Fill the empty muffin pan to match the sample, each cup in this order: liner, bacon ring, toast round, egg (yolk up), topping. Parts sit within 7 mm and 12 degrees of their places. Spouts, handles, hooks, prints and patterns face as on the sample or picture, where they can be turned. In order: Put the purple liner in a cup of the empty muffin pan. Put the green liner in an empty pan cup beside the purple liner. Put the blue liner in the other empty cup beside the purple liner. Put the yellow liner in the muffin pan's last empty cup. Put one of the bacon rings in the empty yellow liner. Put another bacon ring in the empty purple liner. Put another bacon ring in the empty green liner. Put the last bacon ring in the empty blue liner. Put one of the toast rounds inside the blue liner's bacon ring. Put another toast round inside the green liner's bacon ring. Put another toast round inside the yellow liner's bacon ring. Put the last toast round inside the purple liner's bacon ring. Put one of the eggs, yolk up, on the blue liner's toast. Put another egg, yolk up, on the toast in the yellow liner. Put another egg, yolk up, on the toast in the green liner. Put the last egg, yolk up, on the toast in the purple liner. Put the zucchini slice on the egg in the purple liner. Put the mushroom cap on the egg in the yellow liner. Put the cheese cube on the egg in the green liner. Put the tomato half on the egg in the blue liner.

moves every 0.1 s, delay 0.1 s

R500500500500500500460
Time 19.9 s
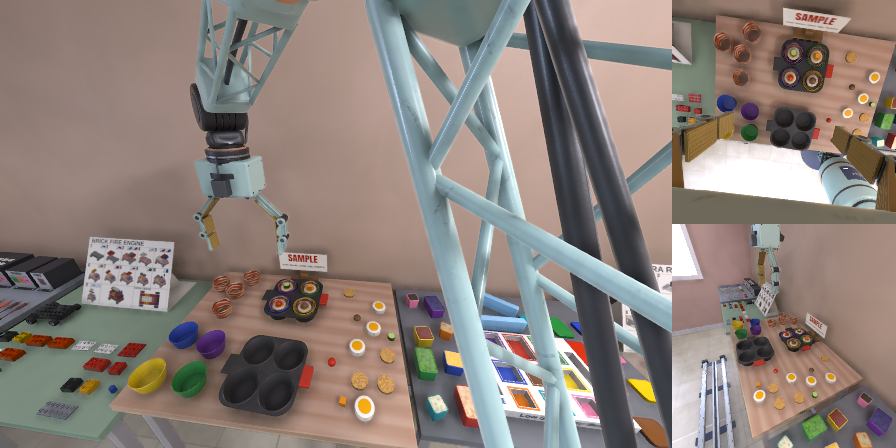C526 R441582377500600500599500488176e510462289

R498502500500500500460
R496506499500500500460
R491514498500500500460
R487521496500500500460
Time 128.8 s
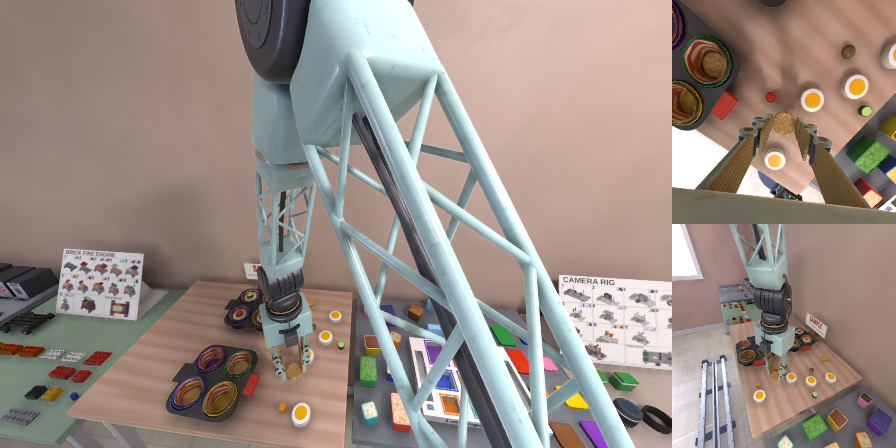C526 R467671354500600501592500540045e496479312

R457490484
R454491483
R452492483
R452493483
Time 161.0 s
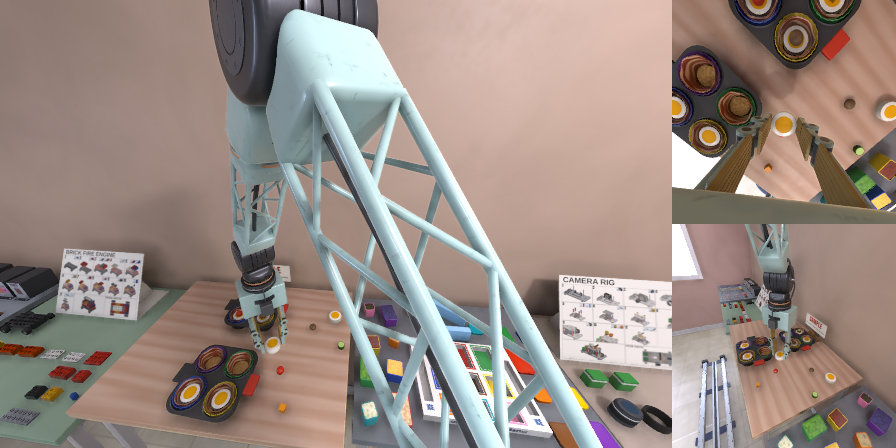C526 R448664371501600501588498548049e490484315

R458495483
R464500485
R472507489
R481513491
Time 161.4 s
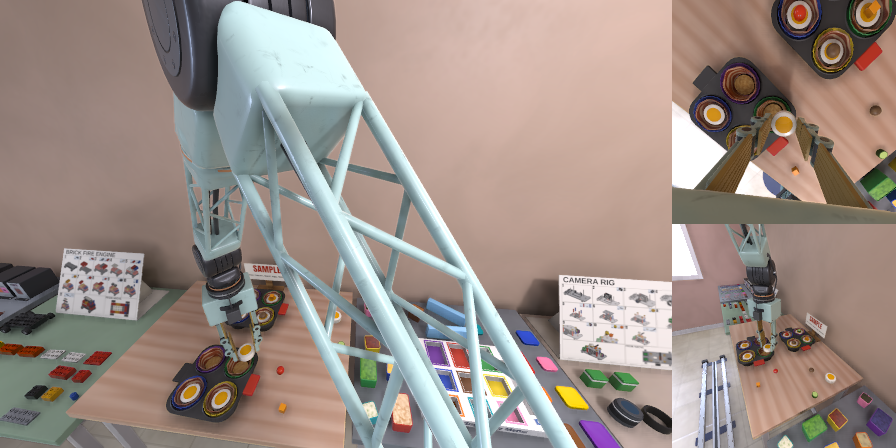C526 R428661362501600500588499548049e480485309

R489516496
R495515498
R498511500
R499507500
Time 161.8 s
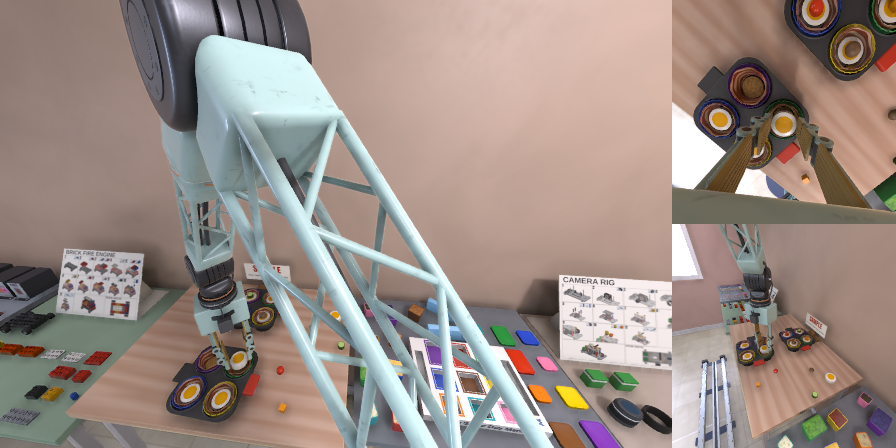C526 R424668361500600500588500548049e475489310

R500503500
hold
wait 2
R500500500500500500512
hold
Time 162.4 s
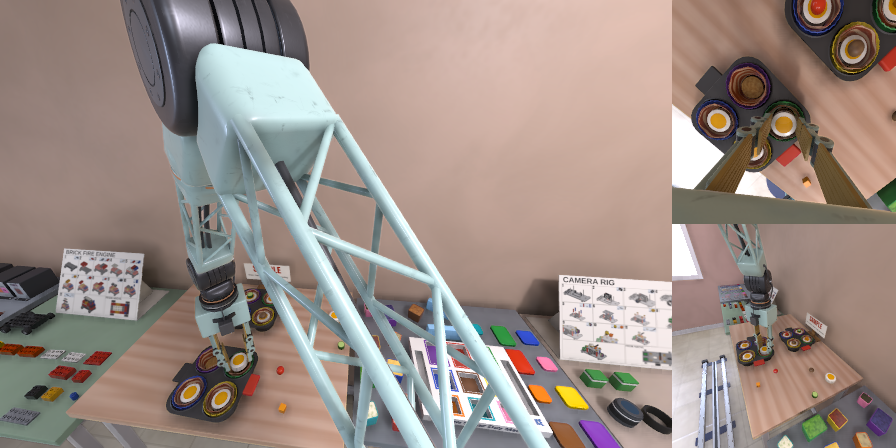C526 R424669361500600500588500548049e474490311

hold
hold
hold
hold
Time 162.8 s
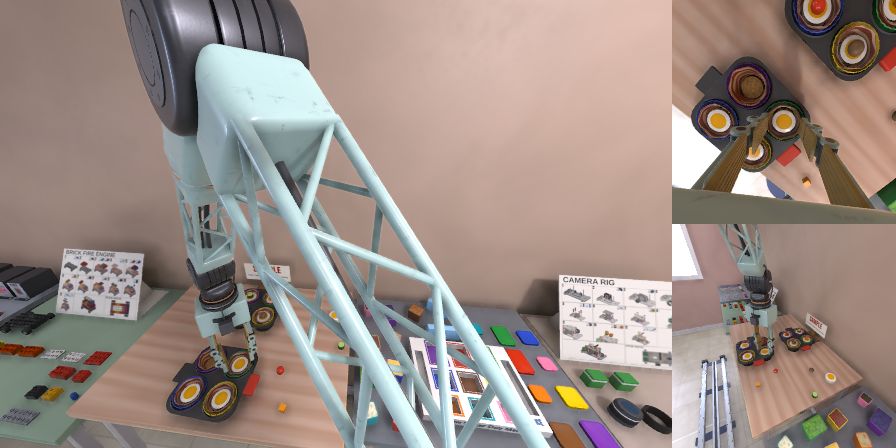C526 R424669361500600500588500548062e474490311

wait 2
R501497501
R504495502
R510494506
R516495511
R525496517
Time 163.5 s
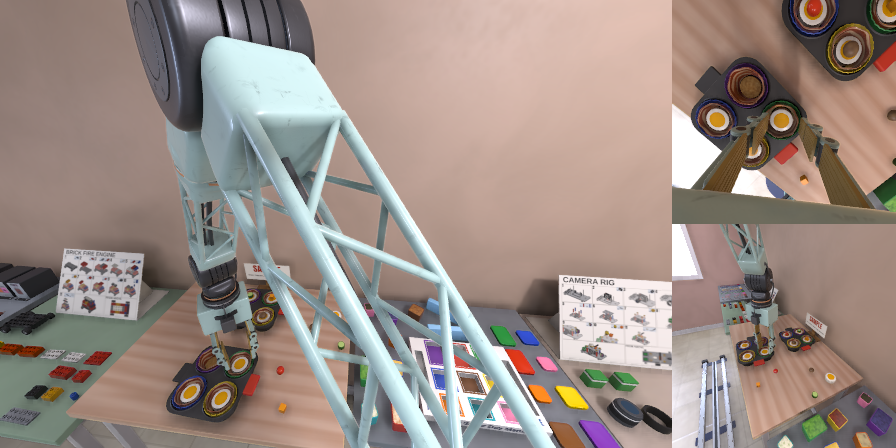C526 R426667362500600500587500548062e476489311

R532498522
R537500526
R540503528
R541504528
